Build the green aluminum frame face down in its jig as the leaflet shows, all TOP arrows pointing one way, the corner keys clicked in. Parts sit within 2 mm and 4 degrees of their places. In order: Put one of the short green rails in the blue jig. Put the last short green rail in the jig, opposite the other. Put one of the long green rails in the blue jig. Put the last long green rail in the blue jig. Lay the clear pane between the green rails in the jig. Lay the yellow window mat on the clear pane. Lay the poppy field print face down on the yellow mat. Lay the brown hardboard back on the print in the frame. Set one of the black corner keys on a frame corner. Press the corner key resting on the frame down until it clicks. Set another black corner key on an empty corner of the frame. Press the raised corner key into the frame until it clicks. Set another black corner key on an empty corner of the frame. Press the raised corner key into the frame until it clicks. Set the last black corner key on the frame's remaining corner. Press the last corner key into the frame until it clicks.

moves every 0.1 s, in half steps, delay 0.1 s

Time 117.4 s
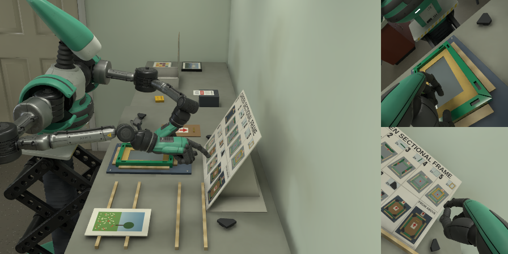C524 R503650510547588504588453508000t532578595i528610621m505540564r490538559l478538555e376622488 L480682593510600500600490500017t517476607i517431607m507457572r490460562l478460556e456630658

L500464500e501470501
L500456500r500500501e501460501
L500458500e500470500
L499468501e501484499
L500482500
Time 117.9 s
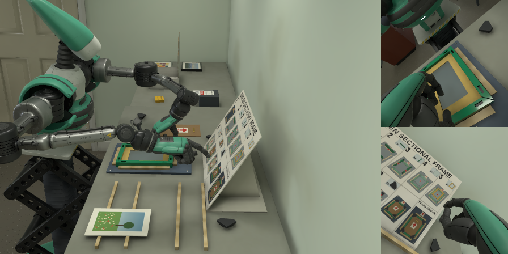C524 R503650510547588504588453508000t532578595i528610621m505540564r490538559l478538555e376622488 L480673592510600500600490500017t517476607i517431607m507457574r490460566l479461560e456623658

L500492500
hold
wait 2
Rt500499502
Rt499485515i496499501m501500502
Rt493453531i491498502m501501505r500500502l500500501
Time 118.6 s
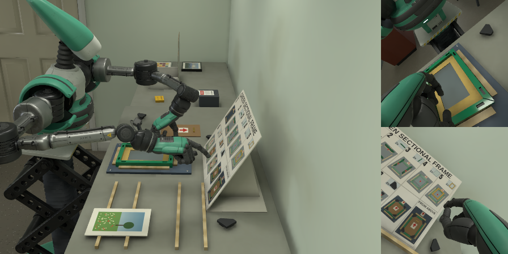C524 R503650510547588504588453508000t532577596i528610621m505540564r490538559l478538555e376622488 L480671592510600500600490500017t517476607i517431607m507457574r490460566l479461560e456622658

Rt488426527i491496502m501502507r500501503l501501503
Rt487437514i492496501m501501506r500502506
Rt489454498i495498500m500502505l501500502
Rt493477495i497500500l500500502
Rm500502502
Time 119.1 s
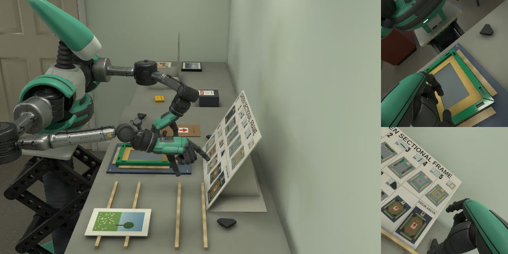C524 R503650510547588504588453508063t517496625i516606623m506542573r490539564l479538558e376622488 L479671592510600500600490500017t517476607i517431607m507457574r490460566l479461560e456622658

Rm500501501r500501501
Rl501501501
Lt508495502i499493504m499500504
Lt532479501i499471509m498496524r500502510l500500502
Lt546461492i501445501m497458550r497481544l498497523
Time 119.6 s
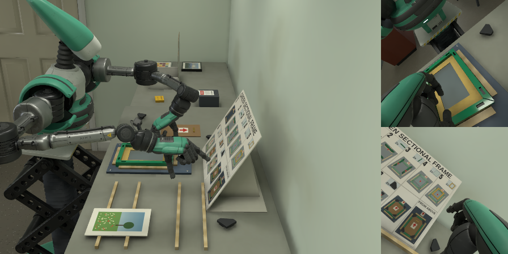C524 R503650510547588504588453508072t515488623i515606624m506544574r490540566l479539559e376622488 L479671592510600500600490500016t522473608i517426611m506457577r490460566l479461560e456622658

Lt539447477i505443490m499405533r493432551l490468543
Lt513443467i510459481m499402503r493400520l483430531
Lt490457473i508484489r495418487l483422499
Lt489479485i505493493m500480486r500470486l490457488
Lt491494497i502499500m500496497r500494495
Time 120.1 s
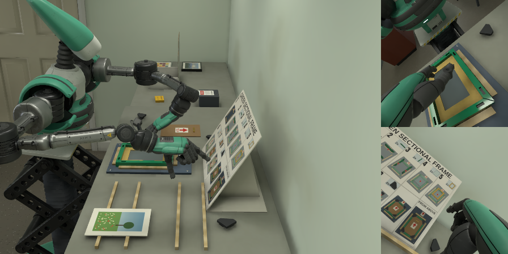C524 R503650510547588504588453508072t515488623i515606624m506544574r490540566l479539560e376622488 L479671592510600500600490500031t566404578i525361600m504356611r483368609l463396600e456622658

Lt496506509i502507508m500537518r501519512l500503502
Lt491514516i502522518m501591507r504564513l503530513
Lt483519517i502526519m501601462r507595479l512569499
Lt480515511i502519512m501564442r506575446l516572465
Lt484510506i501512506r503532447l508544453
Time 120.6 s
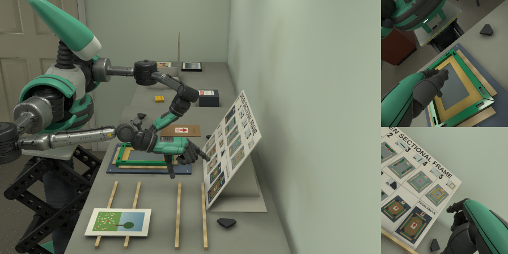C524 R503650510547588504588453508072t515488623i515606624m506544574r490540566l479539560e376622488 L480671592510600500600490500000t549411590i528378616m505443611r487432616l470420604e456622658

Lt492505501i500506502l505510468
Lt497503500m500500493r500500492l503499491
Lt500502500m500499495r500499495l501499495
Lr500499496l501499496 B500499500
Lt500501500 B497496500
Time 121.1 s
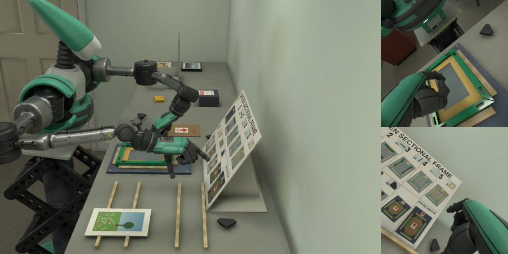C524 R503650510547588504588453508072t515488623i515606624m506544574r490540566l479539560e376622488 L479671592510600500600490500000t533421594i529390621m506461565r490463561l478463557e456622658

B493490500
B489483500
B485476500
B481471500
L497498497500500500500 B479467500
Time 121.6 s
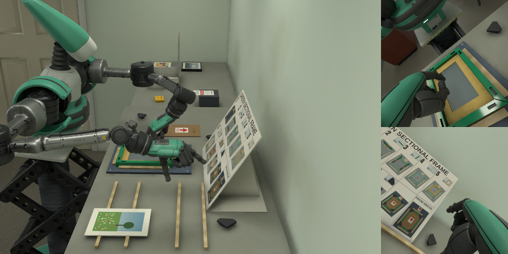C524 R497650502547588504588453508072t515488623i515606624m506544574r490540566l479539560e369622478 L474671584510600500600490500000t533422594i529390621m506460564r490463559l478463554e450622648

B477465500
L500500500 B476463501
B476462501
B476463500
B477465500
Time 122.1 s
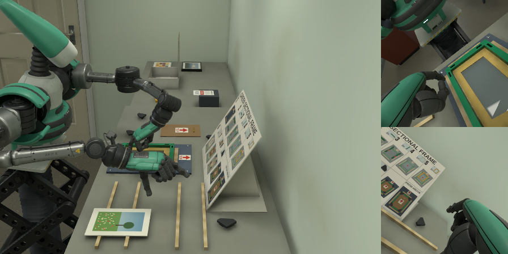C524 R486650484547588504588453508072t515488623i515606624m506544574r490540566l479539560e359622462 L463671567510600500600490501000t533422594i529390621m506460564r490463559l478463554e439622632

B479468500
B482472500
B486478500
B490484500
B493490500
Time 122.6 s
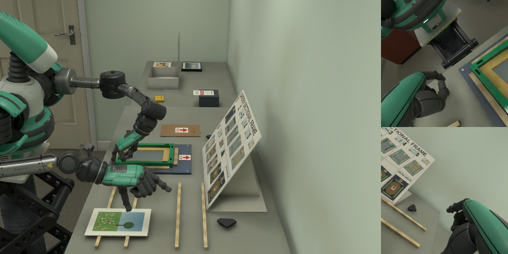C524 R475650467547588504588453508072t515488623i515606624m506544574r490540566l479539560e348622446 L452671550510600500600490500000t533422594i529390621m506460564r490463559l478463554e429622616

hold
hold
hold
hold
hold
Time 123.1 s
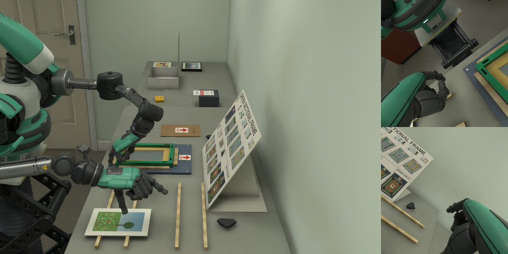C524 R473650466547588504588453508072t515488623i515606624m506544574r490540566l479539560e347622444 L450671548510600500600490501000t533422594i529390621m506460564r490463559l478463554e427622613

hold
hold
hold
hold
hold
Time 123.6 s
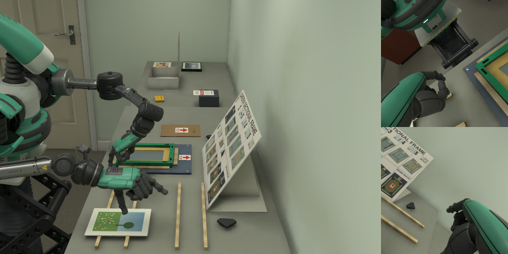C524 R473650465547588504588453508072t515488623i515606624m506544574r490540566l479539560e347622444 L450671548510600500600490501000t533422594i529390621m506460564r490463559l478463554e427622613

hold
hold
R494504503500490503500t500511502i499495502 L503500491500490503500
R489512506500478506500t500515502i499490502 L507500484499476507500
R483520506499466507500t500516497i500489501 L511502474497464511500
R478524509497456509500t500512492i500488497 L513502466498454514500
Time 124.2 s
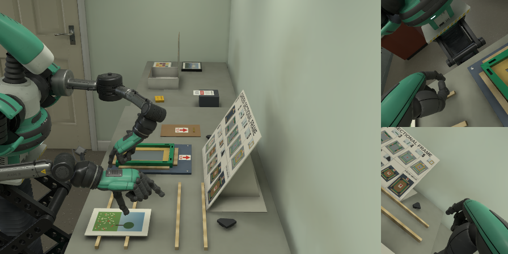C524 R472652466543590509588456518056t515500625i515598626m506544574r490540566l479539560e346622444 L451671545506600501599494512000t533422594i529390621m506460564r490463559l478463554e427623612

R475526512496448510500t500511486i500489492 L515502461495448517500
R474526516496444510500t501509486i501488485 L515502461492444517500
R472526518495442509500t501511490i501489486 L516504463490442516500e503514517
R472528518493440510500t502512495i502490491 L516504463489440514500
R474530516492442509500i501490497 L515502461486440514500
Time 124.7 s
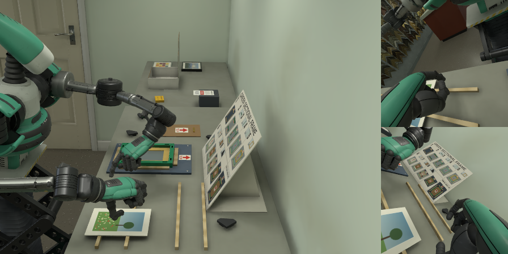C524 R463661471525594523569466564024t516521607i516576608m506544574r490540566l479539560e353623443 L455672534490599492576512563000t533422594i529390621m506460564r490463559l478463554e426629612

R474532516490442507500t501508499i501490499 L515502461485442513500
R472530518489442509500i500495500 L513504463483442512500
R472530518487442507500t500501500i500499500 L510508463483444509500e503524558
R472530518487444505500t500499499i501494498m500500499r500500499l500500499 L509524470485450505500e500524552
R472532518487446505500t500496500i501497500m500500501r500500501l500500501 L506542476486460503500e495532540
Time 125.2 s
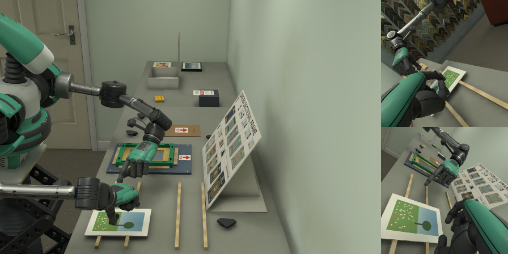C524 R455669475507597521527477594013t517527606i517567607m506544574r490540566l479539559e365624444 L459675523489596473534529590000t533422594i529390621m506460564r490463559l478463554e427636624

R475540515490452504500t500501500i500499500m500500501l500500501 L502546486490478502500
R480550512492462503500t501508498i501494498m500500499r500500499l500500499 L498540496
R489546506496480502500t500501500i499500500m500500499r500500499l500500499 L500522500
R496536502t500501500i500498500
R500518500500498500500t500498501i500503501m500500501r500500501l500500501 L497500500
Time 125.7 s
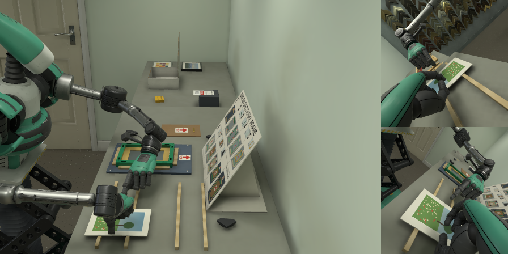C524 R450680477500599517500483599008t518530605i518563607m506543573r490540565l479539559e372626445 L460683521491594468524533591000t533422594i529390621m506460564r490463559l478463554e426641627

R499506501i500502501
hold
hold
R504512501 L499514504
R506526503 L499530507
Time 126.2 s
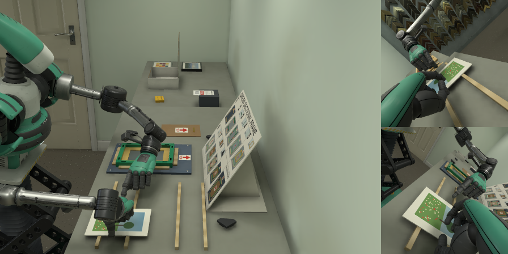C524 R450682477500599517499483599010t518529606i518565608m506543574r490540566l478539560e373626445 L459683521492594468525533591000t533422594i529390621m506460564r490463559l478463554e426641627

R506530503500502500500 L497532506
R504524501 L499524504
R500518500 L497520503
R499514501 L499516501
R499508510 L500508500
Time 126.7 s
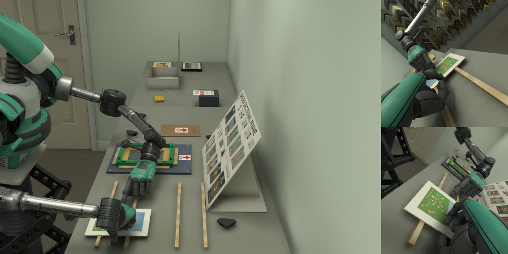C524 R451689478500599517500483599010t518529606i518564608m506543574r490540566l478539560e374628446 L459691522492594468525533591000t533422594i529390621m506460564r490463559l478463554e425645627

R500504517 L500502500
R500502517
R500500511i499502501
R499494507496500499500 L500500500
R499484504493500499500t500501500i499502501
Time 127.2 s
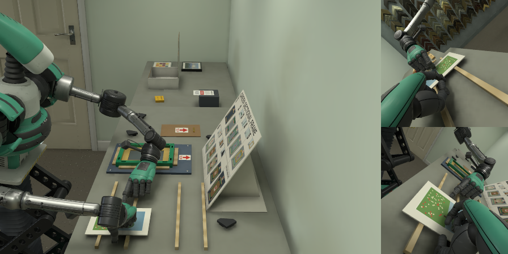C524 R451689480500599516500484599011t518528606i518565607m506543574r490540566l478539560e374628446 L459691522491594468525533591000t533422594i529393622m506460564r490463559l478463554e425646627

R500476506492500500500 Li499497499
R500472506487500502500i500500501 Li499496499
R500466508483500500500i500499500
R499460513480500500500 Li500495498
R499456518477500501500 Li500494498
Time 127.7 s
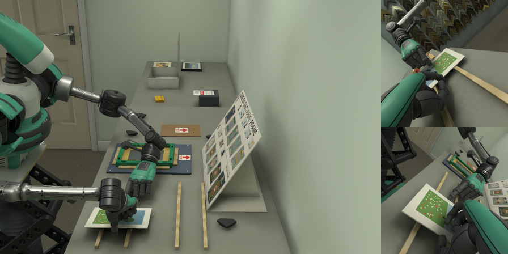C524 R451682481500600505500495600011t518528607i517565608m506543574r490540566l478539560e373626446 L459691523491594468525533591000t533422594i529393622m506460564r490463559l478463554e425646627

R501452523475500501500
R501452528473500499500t499502499e514482502 Li500494498
R499454535473500499500t499503499
R500458541472500501500 Li500494497
R500462544473498502500
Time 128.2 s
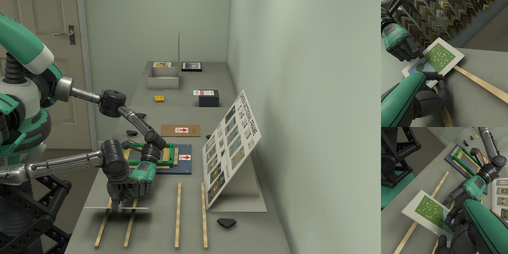C524 R451670487500598481501519598011t517528607i517565608m506543574r490540566l478539560e375622446 L459692523491595468525533591000t533422594i529392622m506460564r490463559l478463554e425646627

R500466547473500502500 Li500493497
R501470551472500501500 Li500492497
R500476552473500499500t501503500
R500484552475500501500 Li499492497
R500490547477500501500 L498496496500498500500
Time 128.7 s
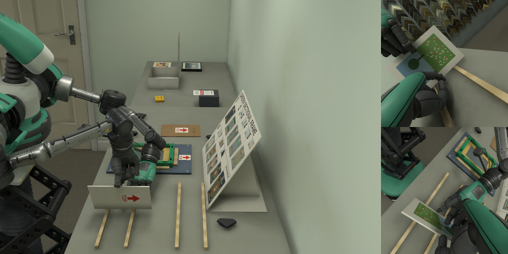C524 R452661500500589455500545589011t517528606i517565608m506543574r490540566l478539560e388618452 L459692523492595469525533591000t533422594i529391622m506460564r490463559l478463554e425646627

R500496541480500500500t501504499e539484523 L500494497
R499500533486500500500e530482520 L500488500
R499502524489500500500e522488515 L502480504
R499502518490500502500e520496514 L502474516i500495498
R499504518492500500500t500502501e520498514 L505476530e504484531
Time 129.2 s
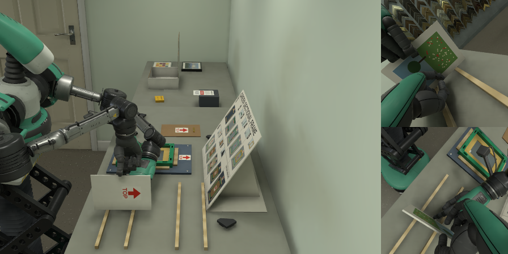C524 R451660508500583444500556583009t517530605i517565608m506543574r490540566l478539560e396615457 L459688524492595469524532591000t533422594i528384619m506460564r490463559l478463554e425644630

R499504518492500500500 L507476542i501504502e501484540
R499504516492500500500 L506478552i501506502e498488545
R499506510t500501501 L506480555e497492547
R500504503 L507482551i500503501e495492543
R500494497 L507484542
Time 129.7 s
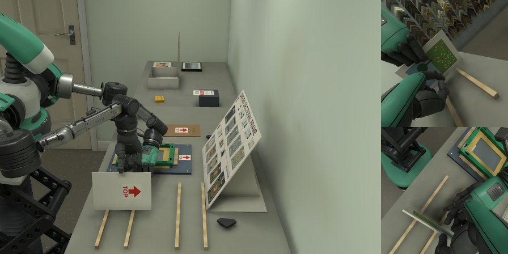C524 R451660511500580439500561580009t517530606i517565608m506543574r490540566l478539560e399614459 L460683536492595468524533591000t533422594i529389621m506460564r490463559l478463554e425641639

R500484497t500501501 L504486534
R499486499t500499501 L502490524
R499494499503500500500t500498500 L502494516
R500506494523500499500
R501514487545500499500
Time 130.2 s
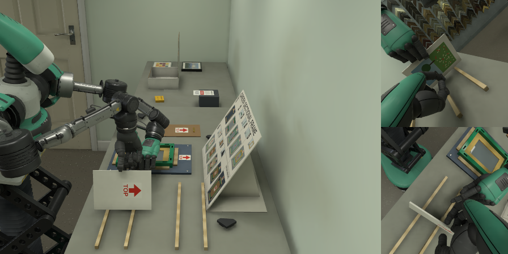C524 R451658511500584445500555584009t517529607i517565608m506543574r490540566l478539560e397615458 L461680544492595468524533591000t533422594i529390622m506460564r490463559l478463554e424640646

R500514483555500500500 L499500499
R500510486554500499500t500503500i500497500
R500508494540500499500t500502499i500497499
R500506503523502499500t501510496i502491496m500500498r500500498l501500498
Rt502517491i503485491m500500497r500500497l501500497
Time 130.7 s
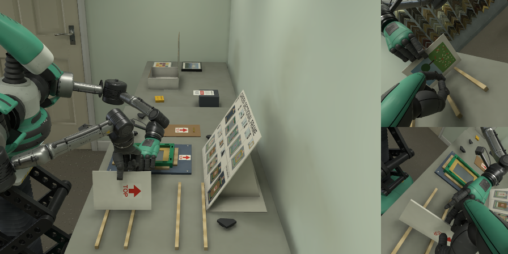C524 R451661510500598481500519598006t517531606i518563608m506543574r490540566l478539560e386620451 L461680543492595469524532591000t533422594i529390622m506460564r490463559l478463554e424640646

R499504501t502519490i503483490m500500497r500500497
Rt501512495i502489495m500500497r500500497l501500497
Rt501508497i501492497m500500497r500500497
Rt500503499i500495499m500500497r500500497l501501498
Rt500500499i500498499m500500497r500500497l500500498
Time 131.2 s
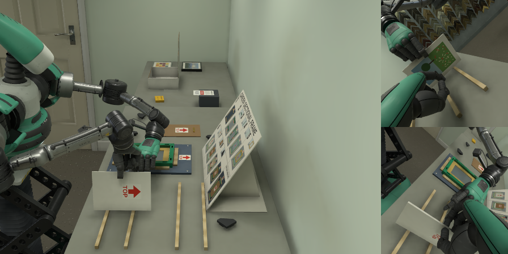C524 R451662510500598483501517598000t518541604i519556605m506543568r490540561l479539555e385621450 L461680543492595468524533591000t533422594i529390622m506460564r490463559l478463554e424640646

R501502499m500500497l500500498 L501496501
R501490499500498500500t500503499i500496499m500500497r500501497l500500498 L500482514
R499474499503498500500t500503500m500500497l500501498 L501466531500498500500
R498460496511500500500m500501498 L507460559499486501500
R498454490520500500500t500504499i501496498r499501498l500501499 L513462585497472500500e468476588
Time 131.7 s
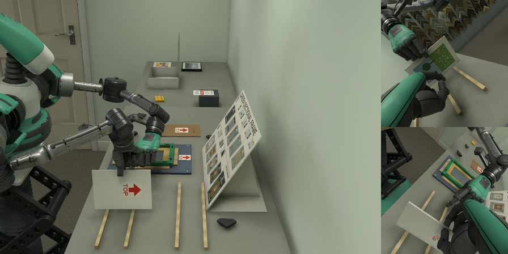C524 R451658510500599485500515599000t518540604i519555606m507543564r490541558l479540552e385620450 L461675548492595468522533592000t533422594i529390622m506460564r490463559l478463554e423639649

R500458489523500499500m500502499l500501499 L517468604496462502500e450474607
R498468490520500500500r500501499 L518474614496456502500
R500484494r500502499l500501499 L520478621496454502500
R500494497i500495498 L520478621497454500500
R500498500501500501500 L521480620497454500500e420472578
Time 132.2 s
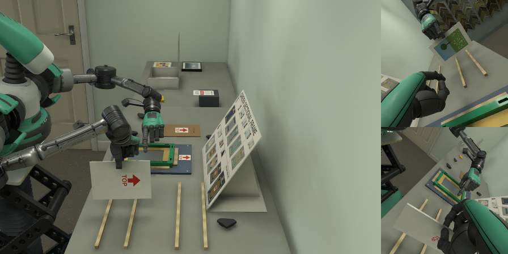C524 R451650508500600500500500600000t518540604i519555606m507545562r490543556l478542551e382620449 L467668578505593464486536592000t533422594i529390622m506460564r490463559l478463554e408634676

L521478620496452499500
L521478620496452499500
L521478620497454497500
L523478618499454499500
L521478617499454499500
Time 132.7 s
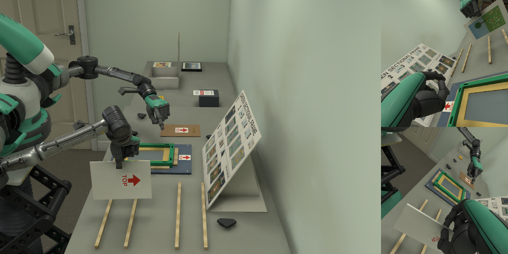C524 R451650508500600500500500600000t518540605i519555607m507545562r490543555l478542550e382620449 L473662611523592467449540576000t533422594i529390622m506460564r490463559l478463554e385628694

L521478617497454497500
L523478618497454497500
L523478618497454497500
L521478617498454496500
L521478617500454497500
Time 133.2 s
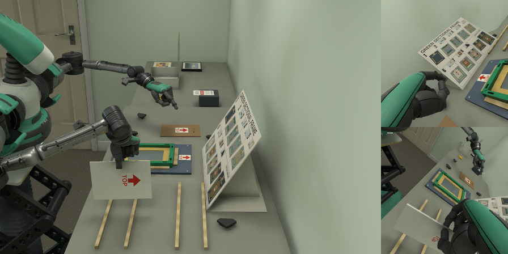C524 R451650508500600500500500600000t518540605i519555607m507545562r490543555l478542550e382620449 L480655647539590479421544542000t533422594i529390622m506460564r490463559l478463554e365624700

L523480615500454497500
L521482606500456497500
L518484592500462497500
L513486568500472497500
L508490544500482497500
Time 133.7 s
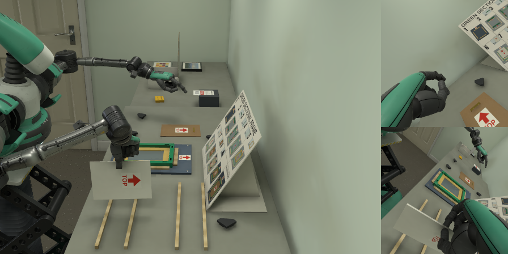C524 R451650508500600500500500600000t518540605i519555607m507545562r490543555l478542550e382620449 L485650673546589493412547511000t533422594i529390622m506460564r490463559l478463554e360623700

L505496521501490499500
L502498507
hold
hold
R502500524500504500500e506492503
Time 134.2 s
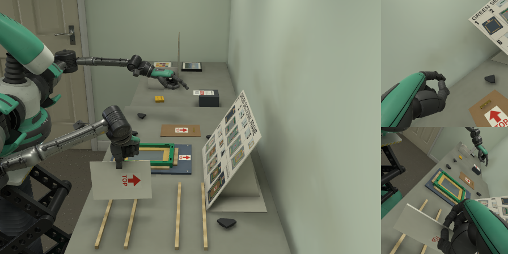C524 R451650508500600500500500600000t518540605i519555607m507545562r490543555l478542550e382620449 L486650676547588496412547507000t533422594i529390622m506460564r490463559l478463554e360623700

R507502551497510500500i501495497
R510502579497514500500
R512504603497518500500 L500502500
R514502616497520500500e557486533
R516502623497522500500e563480541
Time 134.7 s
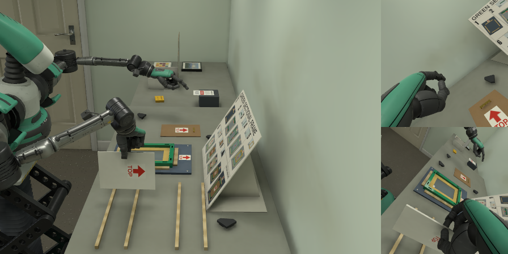C524 R454651527499600498512502599000t518540605i519555607m507545562r490543555l478542550e389619452 L486650676547588496412547507000t533422594i529390622m506460564r490463559l478463554e360623700

R516502626497522500500e569478552
R514502627497522500500e571478559 Le500502500
R514504627497522500500e571476570
R517506627497522500500e567474578
R519500625499522499500
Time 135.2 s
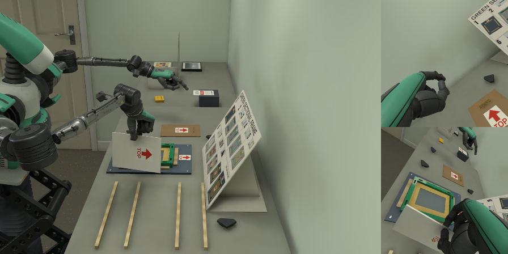C524 R457652561497600495531506595000t518540605i519555607m507546562r490543555l478542550e407613467 L486650676547588496412547507000t533422594i529390622m506460564r490463559l478463554e360623700

R516502623499522499500
R514500616499522499500
R512502600499518499500e535476588
R510502573499514499500
R508500546500510500500
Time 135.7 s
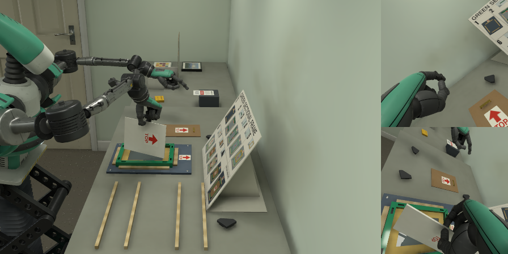C524 R461654591495600493548509588000t518540605i519555607m507546562r490543555l478542550e421606492 L486650676547588496412547507000t533422594i529390622m506460564r490463559l478463554e360623700

R503498523
hold
hold
hold
R501504501
